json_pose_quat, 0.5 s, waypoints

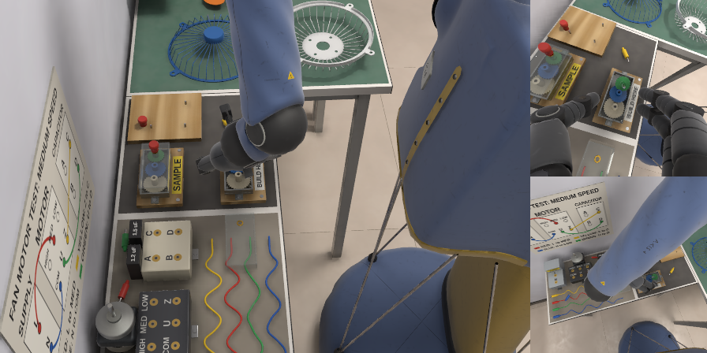R 496 11 94, 11 -57 -82, -93 -35 11, 63, tips 0 -44 176, 15 43 178, -15 42 178. Base. Camera 402 841 1093, 3 -62 -79, -100 -5 0
{"arm": {"position": [0.496, 0.011, 0.094], "rotation": [0.214, 0.792, -0.530, 0.214], "gripper": 0.063, "thumb": [0.000, -0.044, 0.176], "index": [0.015, 0.043, 0.178], "middle": [-0.015, 0.042, 0.178]}, "base": [0.000, 0.000, 0.000]}

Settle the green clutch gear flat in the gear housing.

{"arm": {"position": [0.498, -0.012, 0.090], "rotation": [0.238, 0.792, -0.508, 0.242], "gripper": 0.064, "thumb": [0.000, -0.043, 0.176], "index": [0.015, 0.042, 0.178]}}
